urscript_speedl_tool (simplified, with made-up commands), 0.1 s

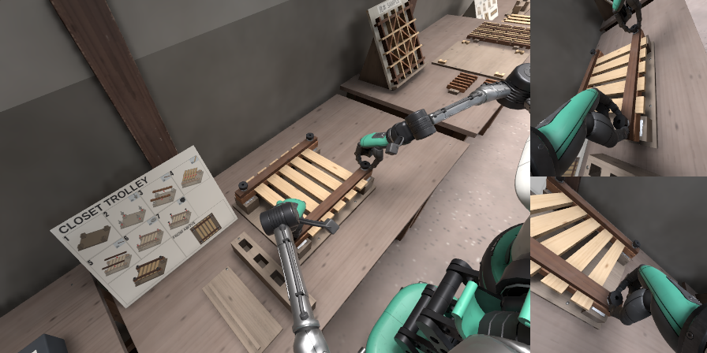R 275 628 608, -1 100 -1, -71 0 70, 13, tips 15 27 124, 15 66 125, 7 44 65, -10 41 57, -21 41 53. L 27 627 375, 0 100 -2, -26 -2 -97, 12, tips 16 -28 124, 15 -68 125, 7 -43 64, -10 -41 58, -22 -40 52. Base. Camera 758, -7 73 68, 99 10 0

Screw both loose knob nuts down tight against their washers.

right: speedl(in_tool([0.008, 0.002, 0.000, -0.02, 0.01, 1.96]), a=5)
right: rq_move(255)
right: set_thumb([0.000, 0.000, 0.000])
right: set_index([0.000, 0.000, 0.000])
right: set_middle([0.000, 0.000, 0.000])
right: set_ring([0.000, 0.000, 0.000])
right: set_little([0.000, 0.000, 0.000])
left: speedl(in_tool([0.008, -0.002, 0.001, 0.03, -0.08, 2.02]), a=5)
left: rq_move(255)
left: set_thumb([0.000, 0.000, 0.000])
left: set_index([0.000, 0.000, 0.000])
left: set_middle([0.000, -0.010, -0.015])
left: set_ring([0.000, 0.000, 0.000])
left: set_little([0.000, 0.000, 0.000])
set_base([0.000, 0.000, 0.00])
